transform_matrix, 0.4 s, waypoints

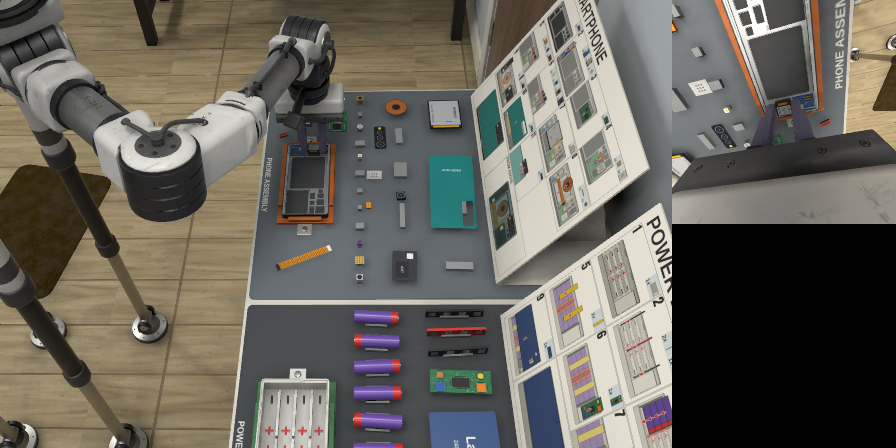R 632 53 29, 0 -1 -100, -100 2 0, 21. Base. Camera 705 -830 936, -3 61 -79, 100 0 -4
matrix: -0.021 -1.000 -0.004 0.632 -1.000 0.021 -0.010 0.053 0.010 0.004 -1.000 0.029; gripper: 0.021
base: 0.000 0.000 0.000

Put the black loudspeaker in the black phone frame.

matrix: -0.021 -1.000 -0.003 0.632 -1.000 0.021 -0.010 0.053 0.010 0.003 -1.000 0.024; gripper: 0.031
